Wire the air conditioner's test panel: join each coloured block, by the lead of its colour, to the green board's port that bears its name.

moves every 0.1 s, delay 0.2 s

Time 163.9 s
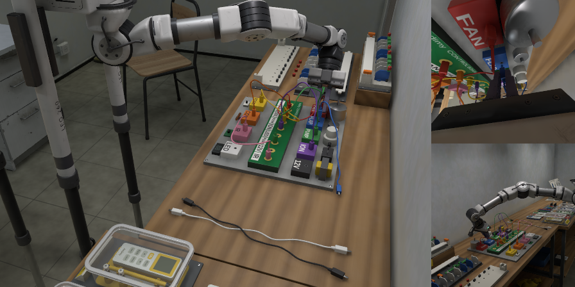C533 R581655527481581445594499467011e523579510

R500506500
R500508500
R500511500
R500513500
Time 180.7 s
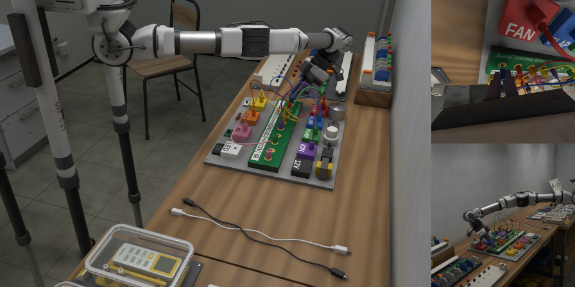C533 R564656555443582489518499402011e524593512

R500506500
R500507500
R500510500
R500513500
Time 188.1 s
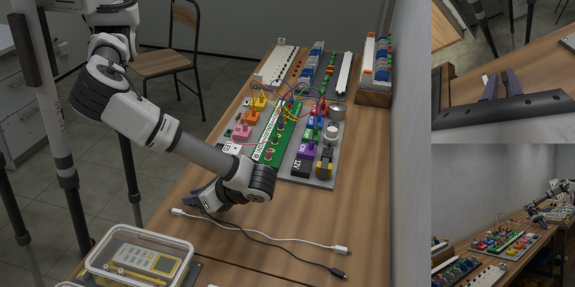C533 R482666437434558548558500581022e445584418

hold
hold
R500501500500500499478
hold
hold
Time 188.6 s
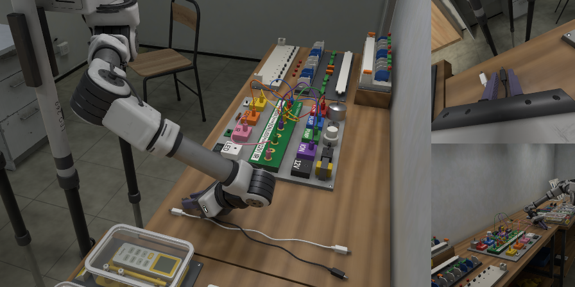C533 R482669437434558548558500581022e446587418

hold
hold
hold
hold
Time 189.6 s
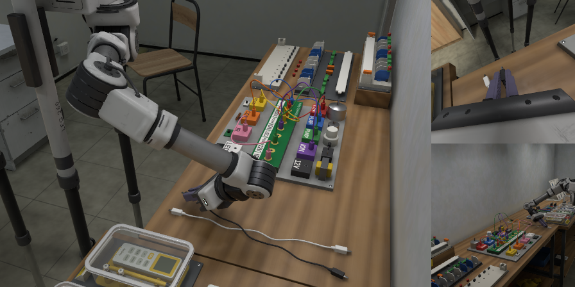C533 R483661437435559547558499581011e444582418

R523480495494518492500e487484502
R529492494491522491500e487488502
R531499494489524491500e488489502
R532501493488525491500
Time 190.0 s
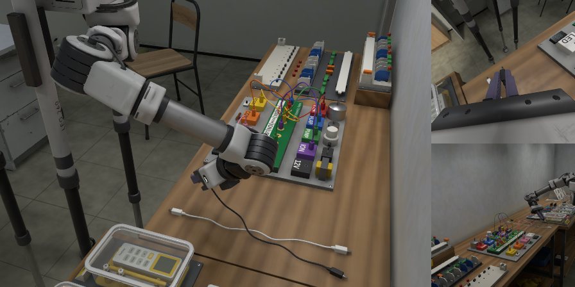C533 R490648436450568554573500568011e439572419

R531501493487525492500
R531501493486524493500
R531501493486524495500e493490503
R531501494485524496500e495494502
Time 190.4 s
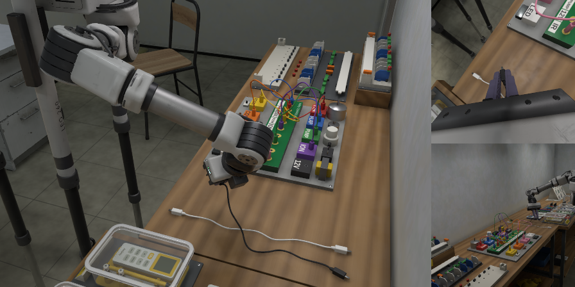C533 R503648433479582553593500538011e435567420

R531500493485524497500e497497501
R530500495485524499500e502497501
R530500498485524500500e508497501
R530501502485524501500e514497501
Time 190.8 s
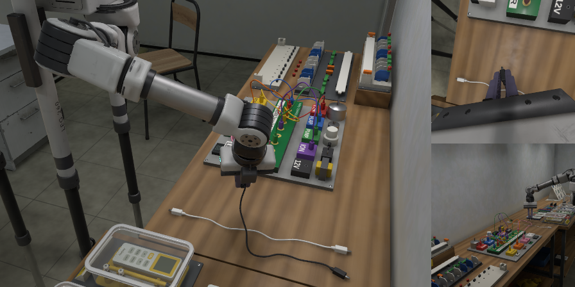C533 R517648430499593538600500503011e433564421

R529500506485524503500e519500501
R527500511486524504500e524503501
R526500515486524505500e530501503
R524500517487524506500e538496507
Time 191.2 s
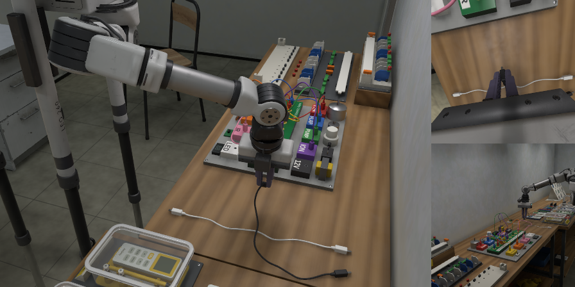C533 R529648431506599516595500468011e439563421

R522500519487524508500e542499509
R521500520488524509500e547497514
R520500521489524510500e550495519
R519499522490524510500
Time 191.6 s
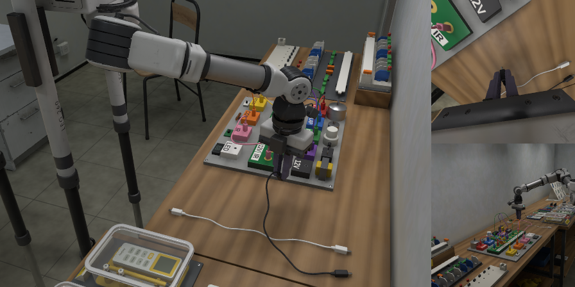C533 R539649439497600496577500437011e454563423

R518499523490524511500
R518499523491524512500
R518500524493524513500
R518500524494523513500
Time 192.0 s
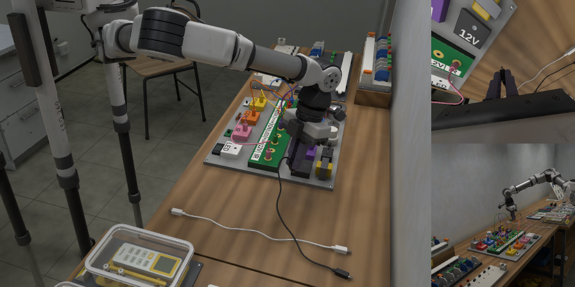C533 R547648447481597487554499416011e476562433

R518500525495523514500
R517500525497524514500e540521534
R517500524498523513500e537522535
R514499518499517510500
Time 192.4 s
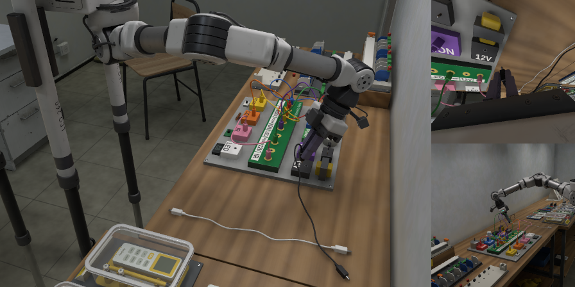C533 R556648459454589492517499401011e496569445

R509500512499511507500
R504500506500506503500
R501500502500502501500
hold
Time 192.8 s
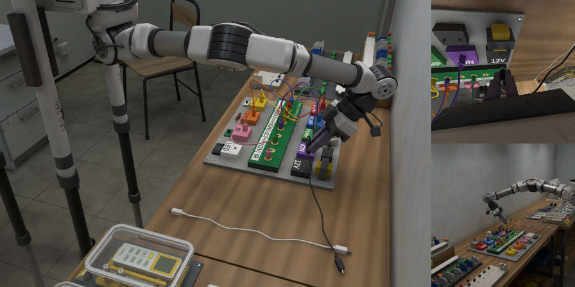C533 R560648466442582502495499400011e508577457

hold
hold
hold
R500509500
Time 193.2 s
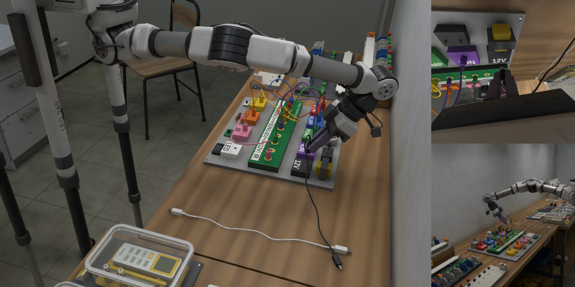C533 R561648467442581503493499400011e508578458

R500518501
R500520501
R501515500
R500510500
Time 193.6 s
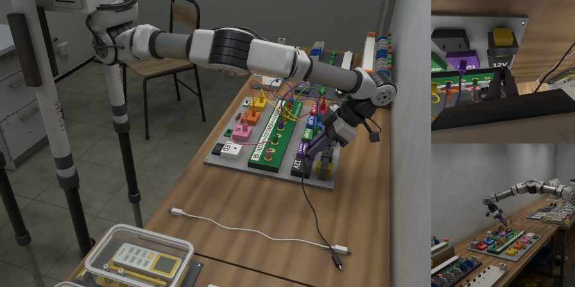C533 R561653467441581503493499400011e509580458

R500507500
R500506500
R500506500
R500507500
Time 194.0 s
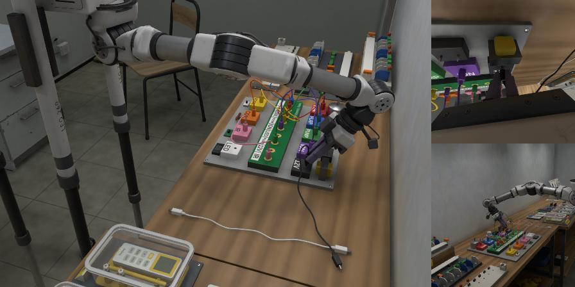C533 R561657467442581503493499400011e509583458

R500510500
R500512500
R500513500
R500511500
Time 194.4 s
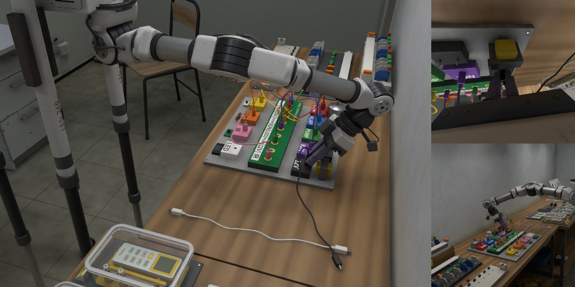C533 R561659467441581503493499400011e510584459

hold
hold
R500505500
R500500499
R500499499
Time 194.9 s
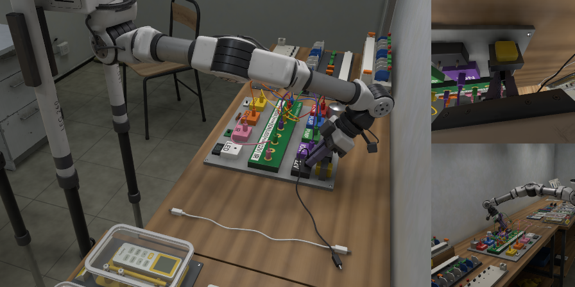C533 R561660467441581504493499400011e510586460

hold
hold
R501499500500500500511
hold
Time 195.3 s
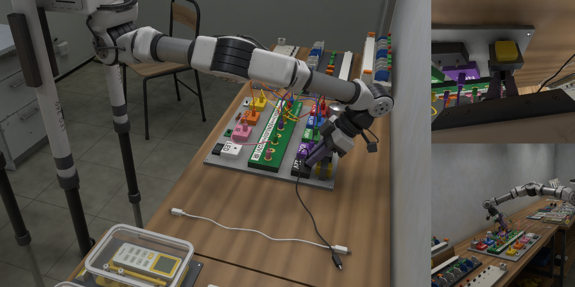C533 R561659467442581503493499400011e509585459

hold
hold
hold
R500500500
R502493500
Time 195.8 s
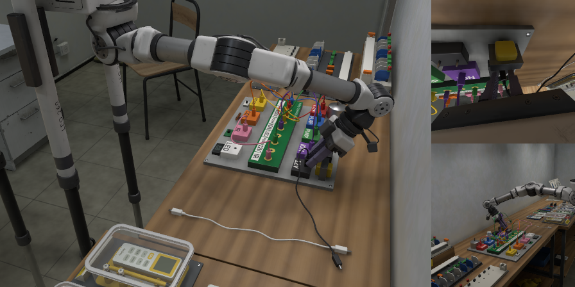C533 R561659466442581504493499400022e509585459

R506481499
R510471495500503497500
R511467488499507492500
R508474480498511486500
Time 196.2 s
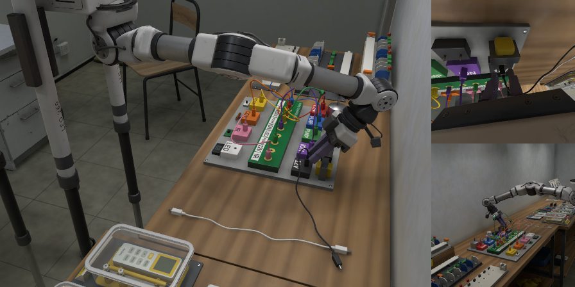C533 R562656466442581503493499400022e510583460

R503488473497515481500
R499498468496518478496
R499500467494519478500
R499500468492519478500
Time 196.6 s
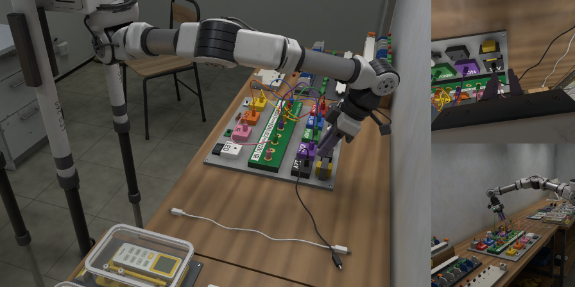C533 R565645459459591508478499403022e501573450

R499500468491519479500e457482473
R499500467489519480500e459491475
R499501467488518480500e462498477
R500501467486518481500e467501481
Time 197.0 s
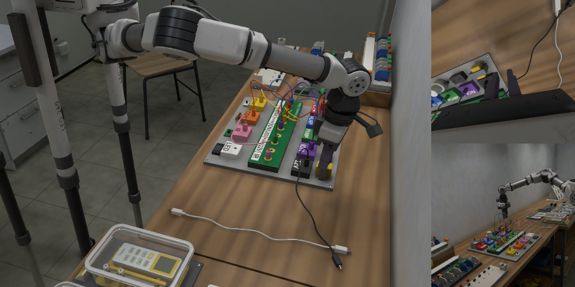C533 R565645444492600504451500413018e483563437

R500500467485519482500e473503485
R499500467484519484500e480505489
R499500466482519485500e487505493
R499499466481519486500e497499499
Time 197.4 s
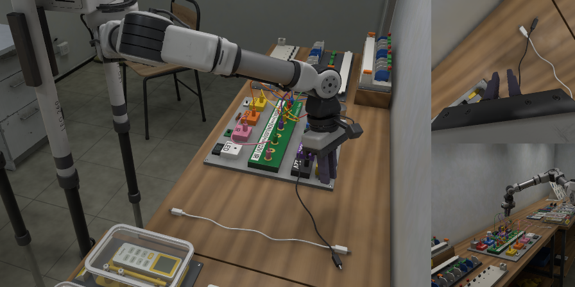C533 R564645428521595478426501432018e468563428

R499499466480519487500e503504500
R499499466479519489500e509513500
R498500466478519490500e515515502
R499505469479518492500e522514506
